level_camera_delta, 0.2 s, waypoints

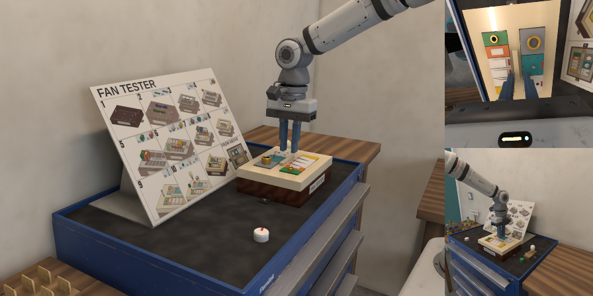R 165 293 929, 0 100 -1, -84 0 54, 18. Camera 389, 0 30 95, 100 -1 0

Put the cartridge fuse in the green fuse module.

R520497548500500500501
